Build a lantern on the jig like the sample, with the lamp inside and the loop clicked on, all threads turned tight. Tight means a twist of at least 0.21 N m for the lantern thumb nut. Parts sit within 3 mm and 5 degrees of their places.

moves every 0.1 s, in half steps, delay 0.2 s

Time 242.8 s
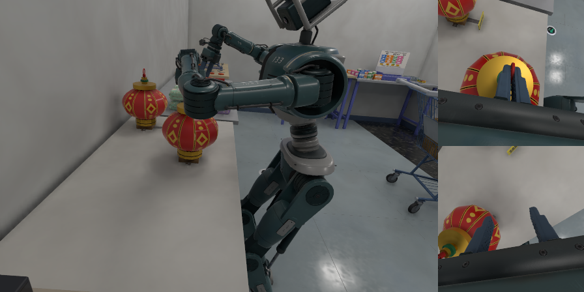C525 R485556582469595500545515588060e563529620 L479563522501567574600501498004e494540409

hold
L500496500500500500518
hold
hold
hold
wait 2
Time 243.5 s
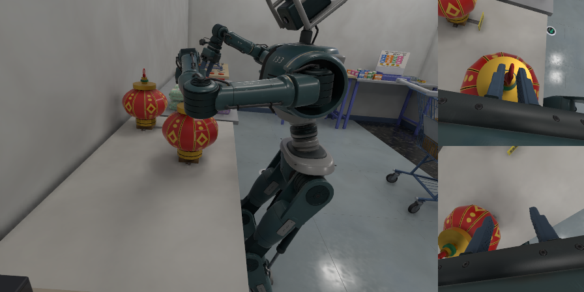C525 R485555582469595500545515588060e563529620 L479562522501567574600501498022e494539409

L500492488500500500540
L500476472500500500540
L500466454496498497540
L502466442492494493537
L502478435489486488500
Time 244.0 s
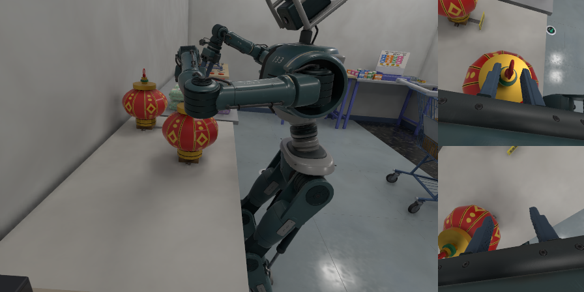C525 R485556582469595500545515588060e563529620 L479558517501568573600501498042e494537405

L504492434483480482500
L505502424476472477500
L507504407468464472500e522456453
L509504406468462472500
L506504421476468477500
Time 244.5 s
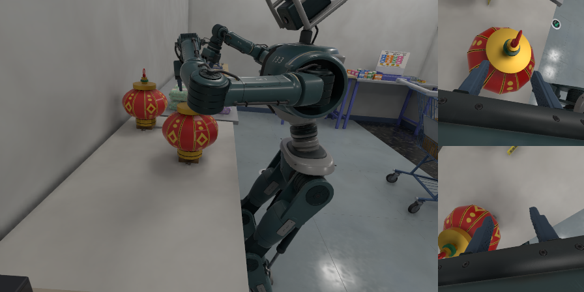C525 R485556582469595500545515588060e563529620 L480556494499582558595483525070e499530393

L504504429476470481500
L505504415471462482500
L508502404469458481500
L508502408472458483500e530468463
L506502421474464487500e525474470
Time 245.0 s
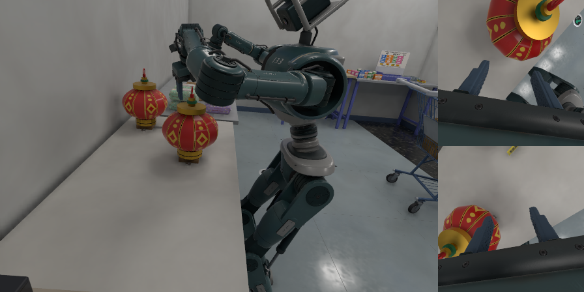C525 R485556582469595500545515588060e563529620 L481556474499592538580478556070e505523384

L504502429476466490500e521480477
L505502419474462490500
L507500398469452490500
L509500394467450491500
L507500411472458495500
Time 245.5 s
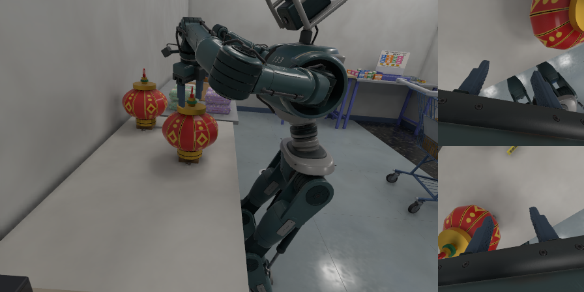C525 R485556582469595500545515588060e563529620 L483557452499599515552488585070e512518376

L504500442480472497500
L501500474490488499500
hold
hold
hold
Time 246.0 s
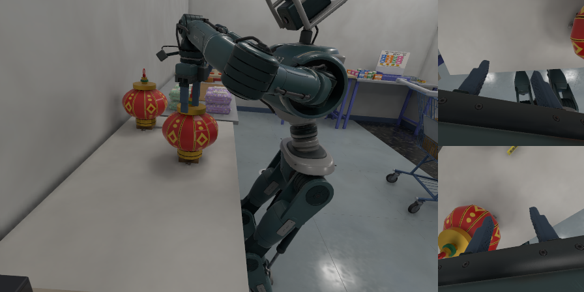C525 R485556582469595500545515588060e563529620 L484556439500600500532500595070e516516372

hold
hold
hold
hold
hold
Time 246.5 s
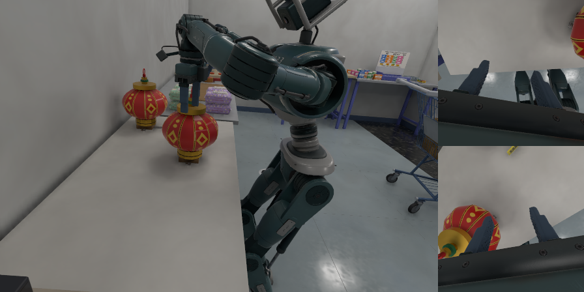C525 R485556582469595500545515588060e563529620 L484556439500600500532500595070e516516372

hold
hold
